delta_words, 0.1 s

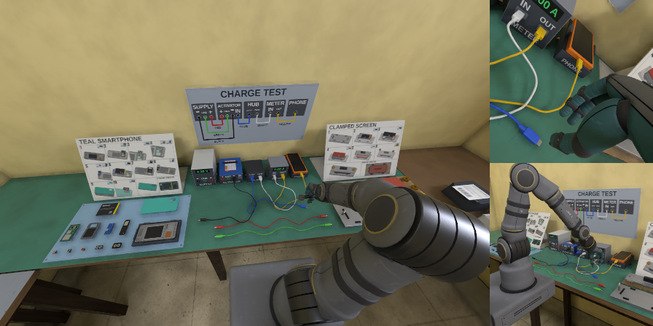R 282 611 409, 0 100 0, 22 0 98, 20, tips 13 23 105, 20 56 105, 5 56 106. Base. Head -6 44. Camera 690, 0 70 72, 100 0 0

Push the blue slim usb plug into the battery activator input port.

R left 1 down 9 away 1 tipaway 0 open 1t500499500i500500500m500500500 B500500500
